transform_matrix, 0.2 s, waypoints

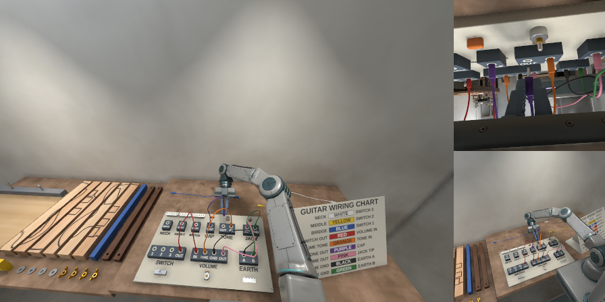R 512 197 89, -85 0 -53, -1 -100 1, 10. Base. Camera 14 155 769, 85 5 -53, 6 -100 0
matrix: 0.533 -0.012 -0.846 0.512 -0.019 -1.000 0.002 0.197 -0.846 0.015 -0.533 0.089; gripper: 0.010
base: 0.000 0.000 0.000

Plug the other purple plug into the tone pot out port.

matrix: 0.521 -0.011 -0.853 0.474 -0.011 -1.000 0.006 0.198 -0.853 0.007 -0.521 0.079; gripper: 0.000
